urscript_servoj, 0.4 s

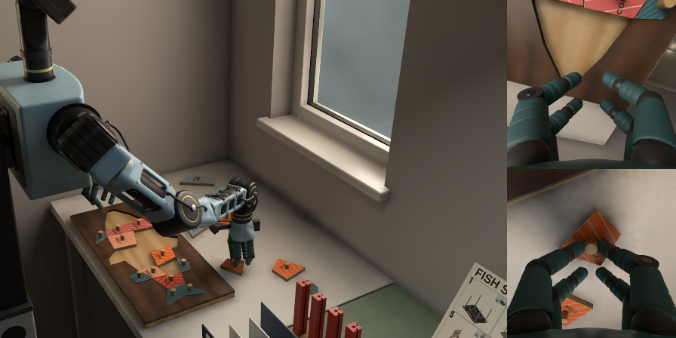R joints 37 8 -44 55 31 -80 -43, 518 -122 848, 0 0 -100, 30 95 0, 12, tips 19 -14 131, 19 14 131, -19 13 131, -19 -13 131. L joints -31 36 0 126 30 -90 37, 272 308 898, 0 0 -100, -96 -29 0, 23, tips 19 20 131, 19 -19 131, -19 -19 131, -19 19 131. Torso joints 862. Base. Camera -293 -1372 1872, 50 74 -44, 84 -55 3
servoj([0.6447, 0.1438, -0.7713, 0.9613, 0.5339, -1.3995, -0.7545]) # right
rq_move(228) # right
set_thumb([0.019, -0.014, 0.131]) # right
set_index([0.019, 0.014, 0.131]) # right
set_middle([-0.019, 0.013, 0.131]) # right
set_ring([-0.019, -0.013, 0.131]) # right
servoj([-0.5433, 0.6242, 0.0082, 2.2021, 0.5271, -1.5640, 0.6390]) # left
rq_move(203) # left
set_thumb([0.019, 0.020, 0.131]) # left
set_index([0.019, -0.019, 0.131]) # left
set_middle([-0.019, -0.019, 0.131]) # left
set_ring([-0.019, 0.019, 0.131]) # left
set_torso([0.862])
set_base([0.000, 0.000, 0.0000])

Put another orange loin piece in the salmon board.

servoj([0.6435, 0.1435, -0.7719, 0.9611, 0.5331, -1.3980, -0.7534]) # right
rq_move(225) # right
set_thumb([0.019, -0.015, 0.131]) # right
set_index([0.019, 0.015, 0.131]) # right
set_middle([-0.019, 0.007, 0.131]) # right
set_ring([-0.019, -0.005, 0.131]) # right
servoj([-0.5419, 0.6242, 0.0078, 2.2013, 0.5274, -1.5645, 0.6389]) # left
set_index([0.019, -0.020, 0.131]) # left
set_ring([-0.019, 0.018, 0.131]) # left
set_base([0.000, 0.000, 0.0001])
